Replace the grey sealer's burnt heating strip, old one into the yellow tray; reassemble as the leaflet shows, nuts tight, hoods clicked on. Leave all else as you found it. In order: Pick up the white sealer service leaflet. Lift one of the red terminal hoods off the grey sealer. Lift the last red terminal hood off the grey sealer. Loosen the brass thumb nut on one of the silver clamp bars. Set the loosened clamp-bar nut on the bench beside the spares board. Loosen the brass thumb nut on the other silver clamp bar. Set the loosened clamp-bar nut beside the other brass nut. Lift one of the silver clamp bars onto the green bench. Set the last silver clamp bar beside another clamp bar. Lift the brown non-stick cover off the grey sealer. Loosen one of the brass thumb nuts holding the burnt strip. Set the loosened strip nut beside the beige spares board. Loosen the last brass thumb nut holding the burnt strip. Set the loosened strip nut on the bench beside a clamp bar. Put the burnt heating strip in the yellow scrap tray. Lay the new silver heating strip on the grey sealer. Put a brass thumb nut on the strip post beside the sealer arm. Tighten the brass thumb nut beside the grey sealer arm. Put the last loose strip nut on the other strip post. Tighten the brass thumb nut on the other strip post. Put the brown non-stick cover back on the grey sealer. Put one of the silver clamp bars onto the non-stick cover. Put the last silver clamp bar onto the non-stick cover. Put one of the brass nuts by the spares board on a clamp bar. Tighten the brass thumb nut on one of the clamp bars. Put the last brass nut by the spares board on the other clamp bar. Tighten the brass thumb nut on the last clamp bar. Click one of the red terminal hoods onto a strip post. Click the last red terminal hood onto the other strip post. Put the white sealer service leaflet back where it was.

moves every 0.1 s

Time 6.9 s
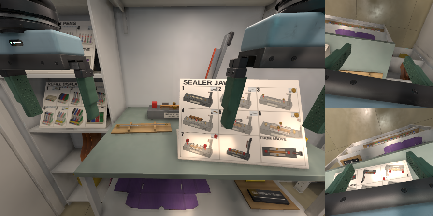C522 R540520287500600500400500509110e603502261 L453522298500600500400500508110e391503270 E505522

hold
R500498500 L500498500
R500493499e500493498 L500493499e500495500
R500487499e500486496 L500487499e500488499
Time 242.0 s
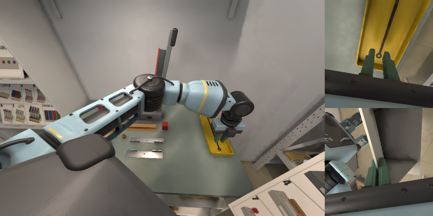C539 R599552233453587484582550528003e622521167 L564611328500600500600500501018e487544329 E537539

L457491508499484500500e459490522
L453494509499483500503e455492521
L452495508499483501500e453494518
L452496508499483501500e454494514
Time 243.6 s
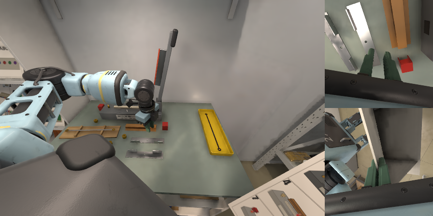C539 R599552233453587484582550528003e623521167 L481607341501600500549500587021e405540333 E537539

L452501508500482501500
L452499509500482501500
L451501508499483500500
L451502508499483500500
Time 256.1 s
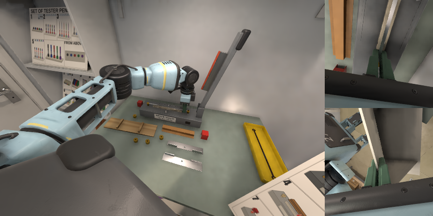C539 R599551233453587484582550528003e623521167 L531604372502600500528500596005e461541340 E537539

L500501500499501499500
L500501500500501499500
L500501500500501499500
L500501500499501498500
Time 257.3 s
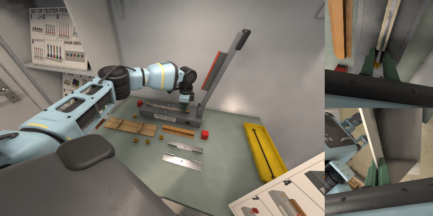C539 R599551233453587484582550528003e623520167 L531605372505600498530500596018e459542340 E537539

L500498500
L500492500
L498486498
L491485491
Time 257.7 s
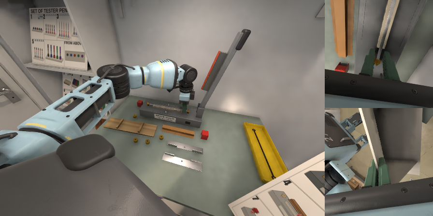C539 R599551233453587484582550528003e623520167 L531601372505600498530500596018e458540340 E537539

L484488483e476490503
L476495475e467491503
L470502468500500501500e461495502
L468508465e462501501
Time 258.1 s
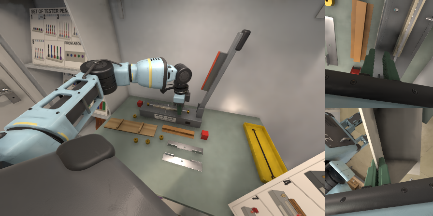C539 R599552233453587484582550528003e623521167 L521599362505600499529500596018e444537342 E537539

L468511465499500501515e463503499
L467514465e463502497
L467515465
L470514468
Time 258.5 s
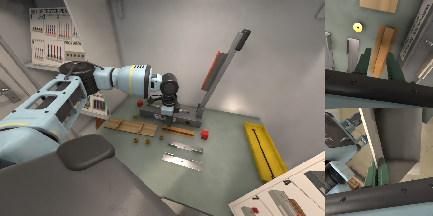C539 R599552233453587484582550528003e623521167 L507604346505600499529500596033e429538340 E537539

L474512472500500501500
L480508478
L486505485
L493502492
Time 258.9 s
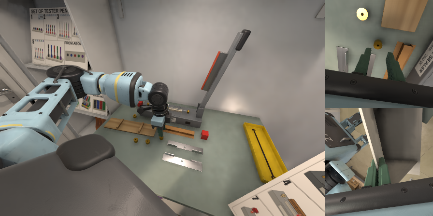C539 R599552233453587484582550528003e623521167 L498608336504600499529500596033e420540339 E537539

hold
L500500500
hold
L500502500
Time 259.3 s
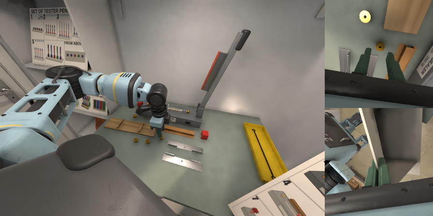C539 R599552233453587484582550528003e623521167 L498608336504600499529500596033e419541338 E537539

L500509501
L500517503
L500521502
L500520501
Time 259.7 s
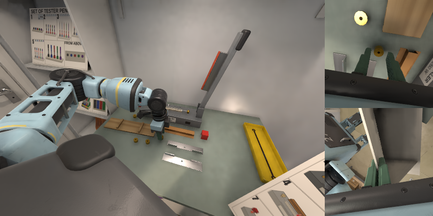C539 R599552233453587484582550528003e623521167 L498615336504600499530500596033e420543339 E537539

L500517500e503503501
L500513500
hold
L499502500
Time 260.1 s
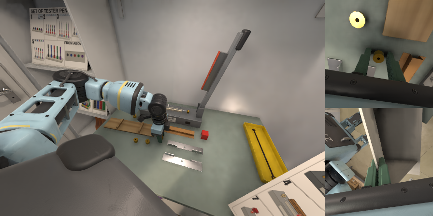C539 R599552233453587484582550528003e623521167 L498620336504600499530500596033e421544339 E537539

hold
L500500500500500500467
hold
L500500500
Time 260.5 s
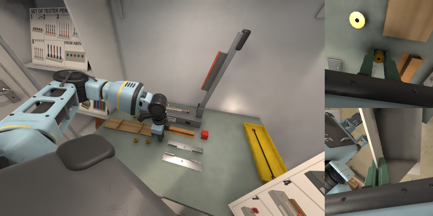C539 R599552233453587484582550528003e623521167 L498620336504600499530500596020e421544339 E537539

hold
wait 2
L502491502
L505481506
L513475517
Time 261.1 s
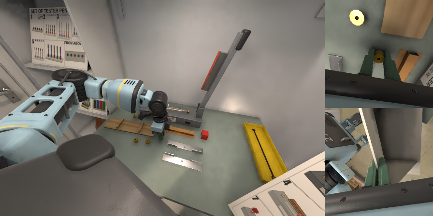C539 R599552233453587484582550528003e623521167 L499616338504600499530500596020e421543339 E537539

L520475527
L527476535
L529478538e532491505
L530480540e536491504
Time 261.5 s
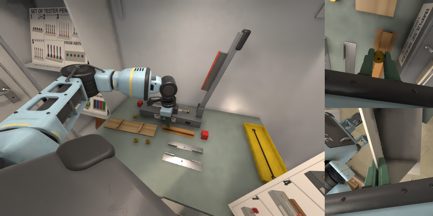C539 R599552233453587484582550528003e623521167 L509606352503600498530501596020e432539341 E537539

L531482540e537493502
L530484539e537495500
L527488535e537498499
L521492528e531500498
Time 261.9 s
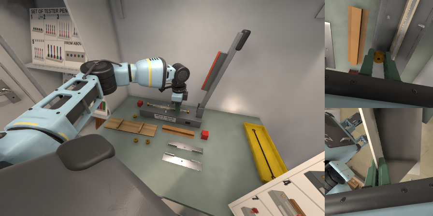C539 R599552233453587484582550528003e623521167 L522599369503600498530501596020e448537341 E537539

L514495520e524500498
L507498510
L502500503
hold
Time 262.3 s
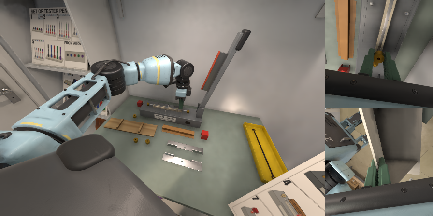C539 R599552233453587484582550528003e623521167 L526598374504600499530500596020e455538341 E537539

hold
L507500498
L514501495
L519502493
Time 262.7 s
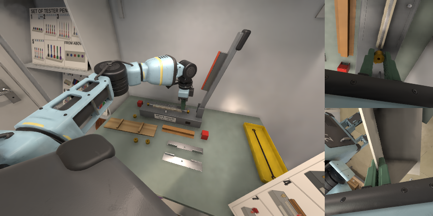C539 R599552233453587484582550528003e623521167 L530598373504600499529500596020e458538340 E537539

L519502493
L515501495
L510501497
L505501499
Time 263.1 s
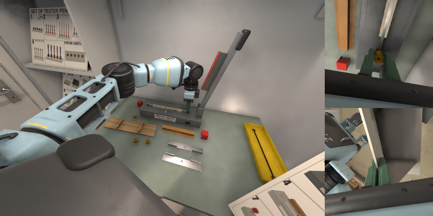C539 R599552233453587484582550528003e623521167 L536599371503600499529500596020e464539339 E537539

hold
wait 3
L500500499
L500501499
L500503500
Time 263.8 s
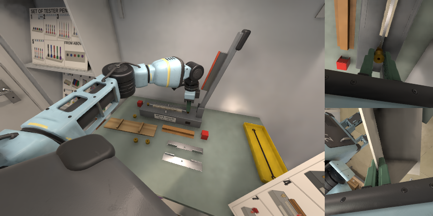C539 R599552233453587484582550528003e623521167 L536599371504600499529500596020e464539339 E537539

L500504500
L500504500
hold
hold
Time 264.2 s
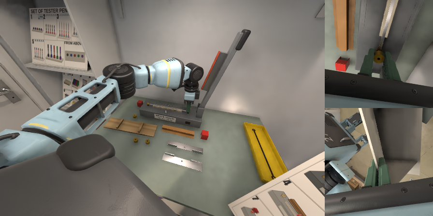C539 R599552233453587484582550528003e623521167 L536600371504600499529500596020e464540339 E537539

hold
L499501500
L499502500
L499503500
L500503500500502500500
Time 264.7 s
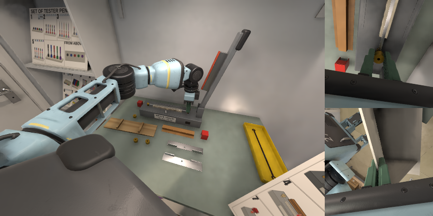C539 R599552233453587484582550528003e623521167 L536601371504600499529500596019e464540339 E537539

L500502499501513500500
L499502499501527500500e500499500
L499502499502540500500
L499502499503549499500
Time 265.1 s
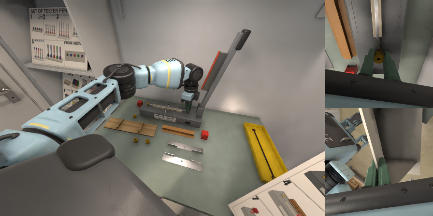C539 R599552233453587484582550528003e622521167 L536601371504600498561499579019e464540339 E537539

L499501499504553499500e499502501
L499501499504554499500
L499501498504555499500
L499501498504555498500e495499501
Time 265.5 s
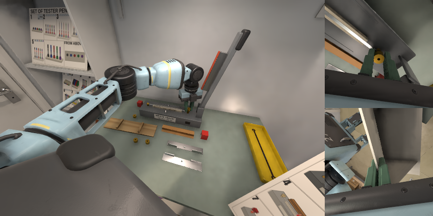C539 R599552233453587484582550528003e622521167 L536601371503600498599498511019e465541339 E537539

L498501498503554498500
L498501498502553499500
L497501498502546499500
L497501498501536499500
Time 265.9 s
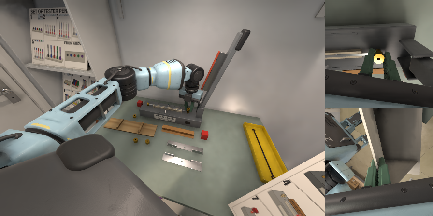C539 R599552233453587484582550528003e622521167 L536601371503600500580498441019e465542339 E537539

L497501498500520499500
L497501498499507499500
hold
hold
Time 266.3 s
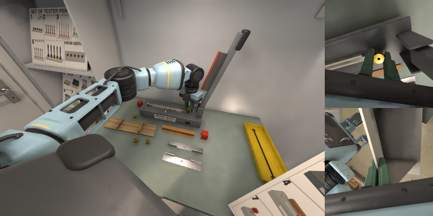C539 R599552233453587484582550528003e622521167 L536601371503600500568498427019e464542339 E537539

L497501499499500500510
hold
hold
hold
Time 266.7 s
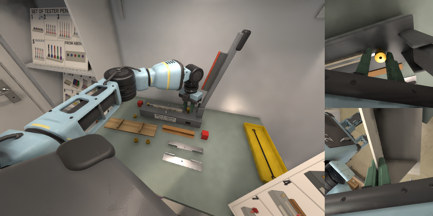C539 R599552233453587484582550528003e623521167 L536602371503600499568497427029e464542339 E537539

L500500500499498500500
L500500500499487500500e500496500
L500499499499473500500
L500499499498459500500
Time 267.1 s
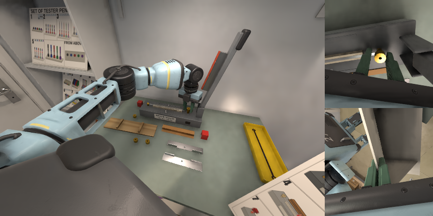C539 R599551233453587484582550528003e623521167 L536601371503600499582497443029e464541339 E537539

L500500500497450500500
L500501500497446501500e501497499
L500500500497446501500
L501499500497446500500
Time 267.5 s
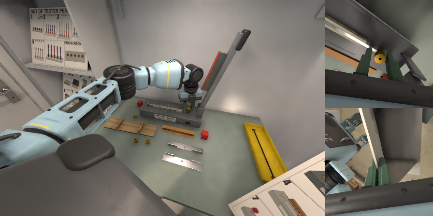C539 R599552233453587484582550528003e623521167 L536601371504600499599497517029e464541339 E537539

L500501500497445500500e499497500
L500500500497446501500
L500499500497446501500
L500500500497446501500
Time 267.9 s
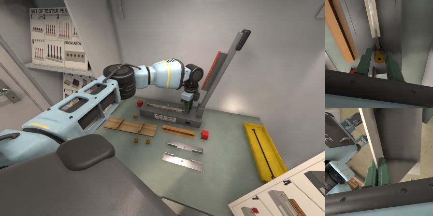C539 R599552233453587484582550528003e623521167 L536601371504600499555499584029e464540339 E537539

L500500500497445500500e499496500
L500500500497446500500
L500500500497446501500
L500500500497445501500e500498499
